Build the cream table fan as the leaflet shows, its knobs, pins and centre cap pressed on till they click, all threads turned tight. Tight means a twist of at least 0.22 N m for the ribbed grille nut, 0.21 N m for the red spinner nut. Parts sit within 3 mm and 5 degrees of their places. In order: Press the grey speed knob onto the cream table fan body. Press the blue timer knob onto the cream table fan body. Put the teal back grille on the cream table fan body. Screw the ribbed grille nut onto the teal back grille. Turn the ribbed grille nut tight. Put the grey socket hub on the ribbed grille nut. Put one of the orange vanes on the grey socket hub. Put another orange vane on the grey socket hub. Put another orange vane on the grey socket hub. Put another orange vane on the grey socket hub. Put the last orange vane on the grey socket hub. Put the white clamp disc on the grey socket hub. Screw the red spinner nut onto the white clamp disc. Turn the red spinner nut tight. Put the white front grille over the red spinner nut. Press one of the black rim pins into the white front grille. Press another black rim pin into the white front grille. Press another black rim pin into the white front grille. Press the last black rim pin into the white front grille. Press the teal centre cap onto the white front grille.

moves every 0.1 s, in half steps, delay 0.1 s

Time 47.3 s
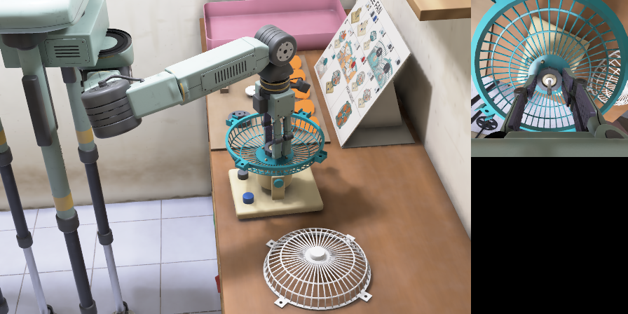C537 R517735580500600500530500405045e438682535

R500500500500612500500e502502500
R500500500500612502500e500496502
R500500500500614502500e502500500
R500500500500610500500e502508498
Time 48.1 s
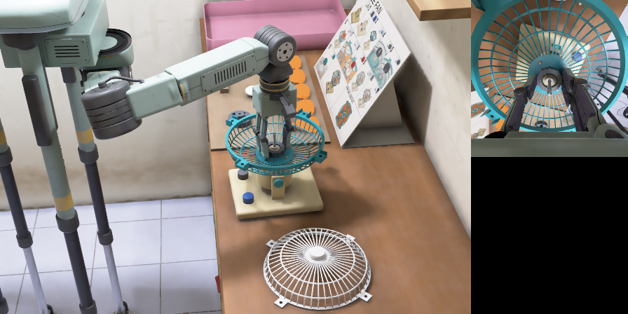C537 R516735579500600500402500480045e438683535

R500500500500612500500e500496502
R500500500500606500500
R500500500500568500500
hold
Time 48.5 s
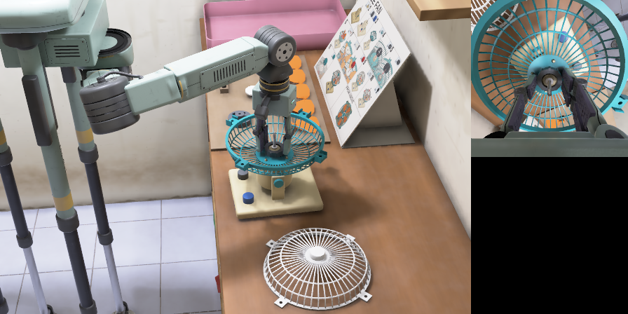C537 R516735580500600500412500548045e437679536

hold
R500500500500500500500
R500500500500500500510
hold
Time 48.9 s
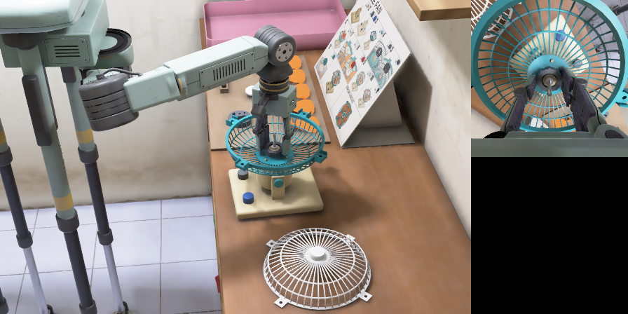C537 R516735580500600500413500550046e437679536

hold
hold
R500500500500492500500
R500500500500454500500e510524492
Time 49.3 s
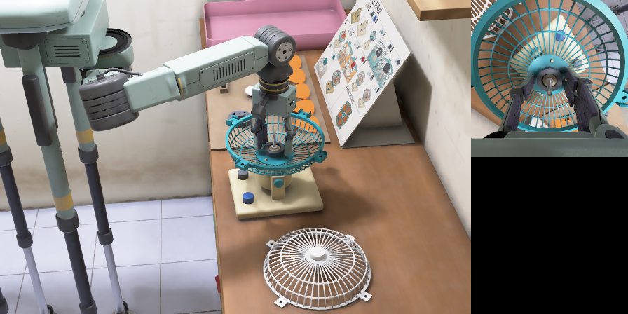C537 R516735579500600500412500548055e437679536

R500500502500412500500
R502500500500394500500
R500500500500390500500
R500500500500390500500
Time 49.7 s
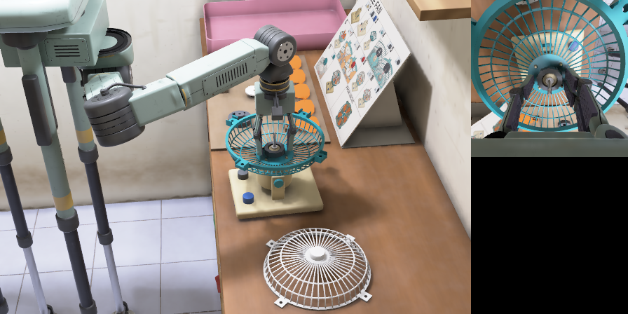C537 R516735580500600500403500476055e440688533

R500500500500390500500e508522496
R500500500500388500500e506510500
R500500500500390500500e506508500
R500500500500390500500e504498502
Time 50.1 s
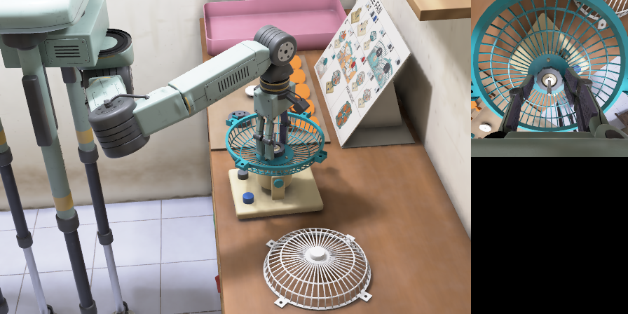C537 R516735580500600500453500412055e441692533

R500500500500390500500e498496500
R500500502500390500500e498492502
R500500502500390500500
R500500500500390500500e498498500
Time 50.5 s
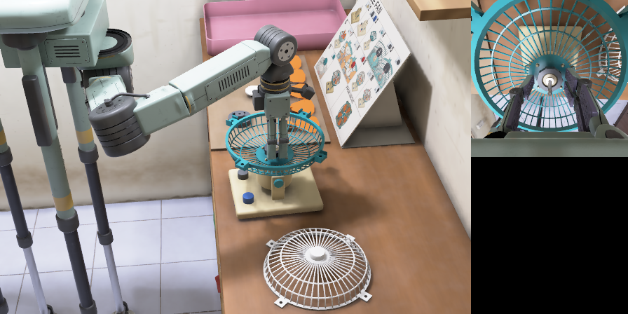C537 R516735580500600500534500406055e441692533

R500500500500390500500e500498500
R498500500500392500500e498496500
R500500500502388500500e498502498
R500500498500388500500e496496500
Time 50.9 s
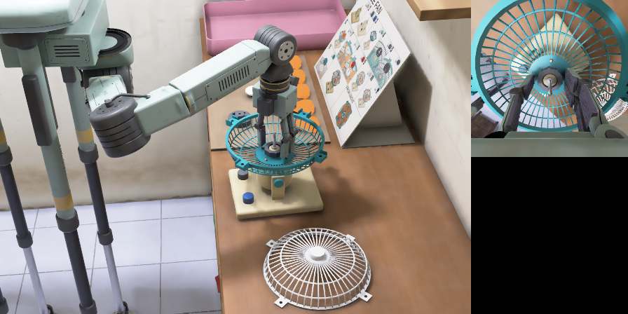C537 R516735580500600500592500462055e441691533

R500500500500390500500e498498500
R500500500500390500500e504506500
R500500500500388500500e500500500
R500500500500390500500
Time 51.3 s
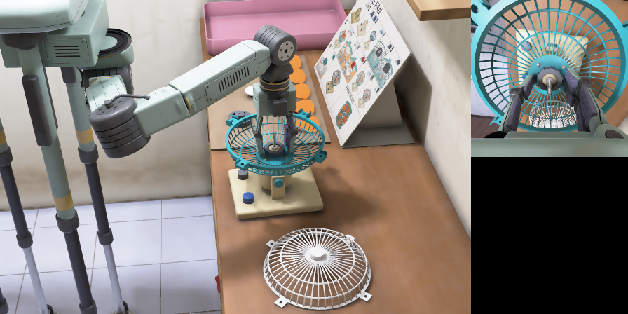C537 R516735580500600500590500544055e441691533

R500500500500392500500e498496500
R500502500500390500500e498498500
R498500500500398500460e494488502
R500500500500434500460e494484504
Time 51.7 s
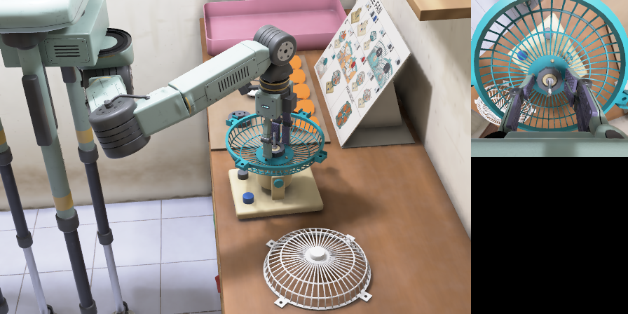C537 R516735580500600500531500595055e441691533

R500498500500476500460
R500500500500496500460
R500500500500500500490
R500500500500500500490
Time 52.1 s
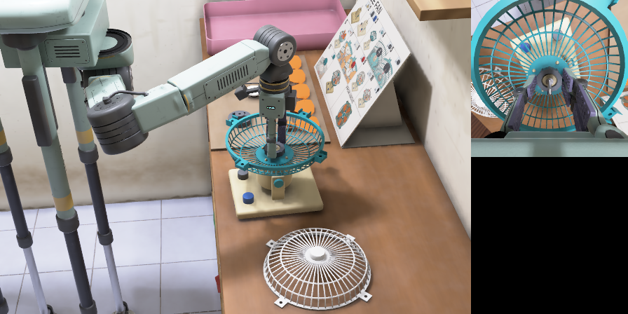C537 R516735580500600500520500598046e440690533

R500500500500500500490
hold
R500500500500508500500
R502500500500548500500
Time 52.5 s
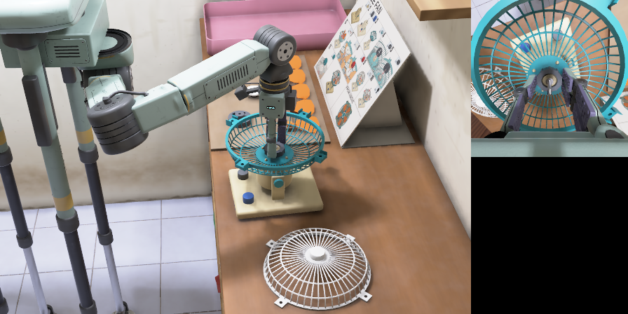C537 R516735580500600500522500598045e440690533

R502500500500590500500
R500500500500608500500e486456512
R500500500500612500500e490470508
R500500500500614500500e496486504
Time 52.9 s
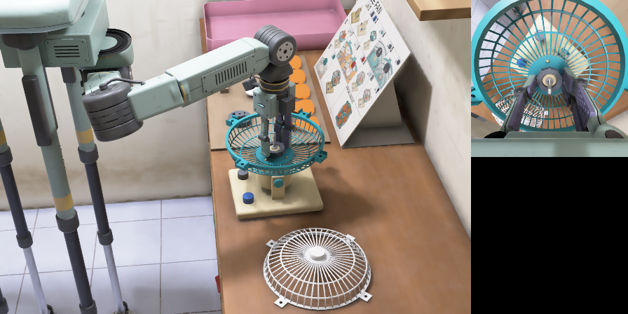C537 R516735580500600500582500557045e438683535

R500500500500614500500e502506498
R500500500500614500500e500500500
R500500500500614500500e502504500
R500500500500614500500e498496502
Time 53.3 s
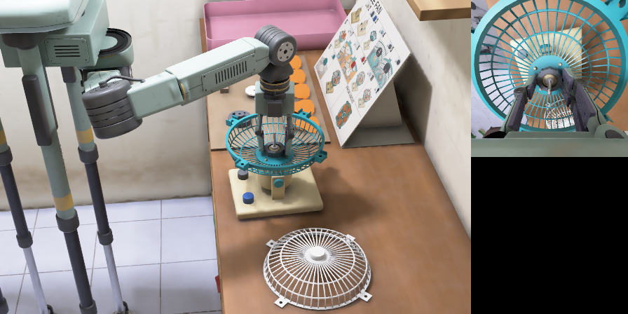C537 R516736580500600500597500475045e438683535

R500500500500614500500e502502500
R500500500500614500500e498494502
R500500500500610500500e498502498
R500500500500612500500e500496502
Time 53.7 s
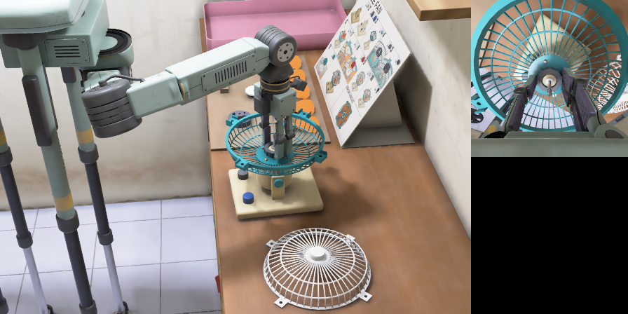C537 R517736580500600500545500411045e438682535

R500500500500612500500e502502500
R498500500500612500500e500500500
R498500500500612500500e502506498
R498500500500612502500e500498500
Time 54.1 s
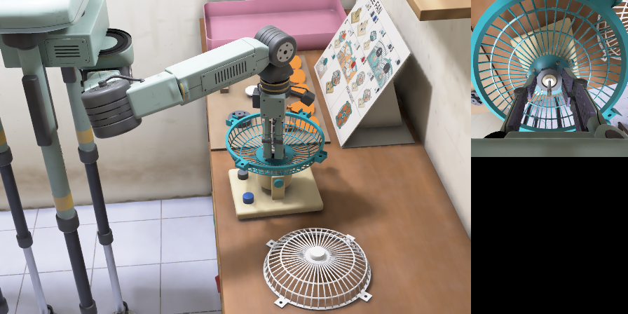C537 R517736580500600500463500407045e438683535

R498500500500614502500e500504498
R498500500500610500500e500496502
R498500502500612500500e502502500
R498500502500612500500e500496502
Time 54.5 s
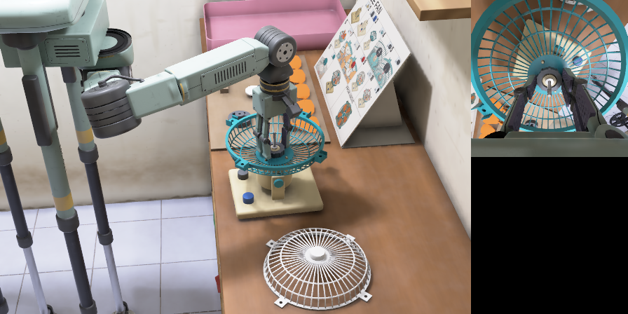C537 R516736579500600500405500467045e438682535

R500500502500612500500e502502500
R500500502500612500500
R500500502500606500500e494474510
R500500502500568500500
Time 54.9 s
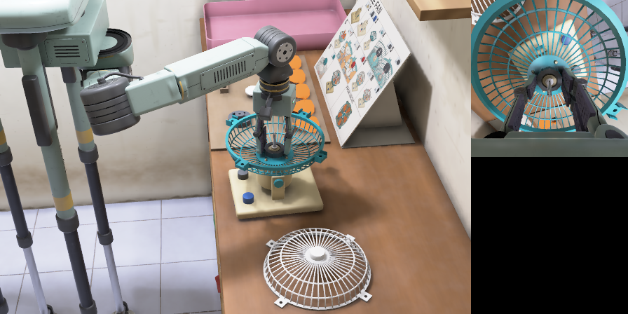C537 R516736579500600499412500547045e437679536

hold
hold
hold
R500500502500500500510
hold
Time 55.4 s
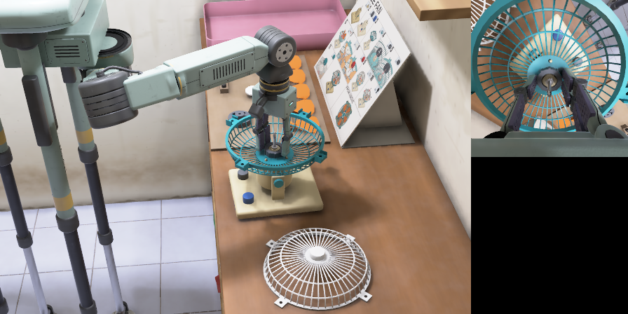C537 R516736579500600500417500556045e437678537

hold
hold
hold
hold
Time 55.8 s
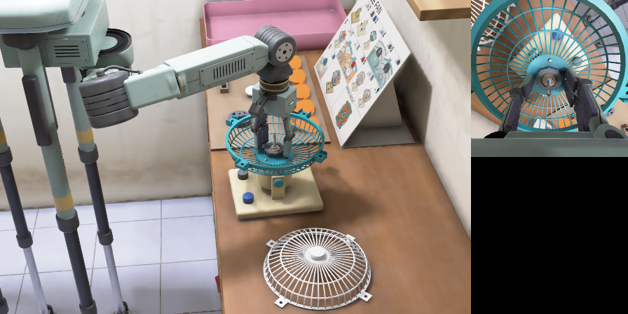C537 R516736580500600500417500556055e437678537

R500500498500472500500
R500500498502426500500
R502500500502394500500
R502500500500386500500
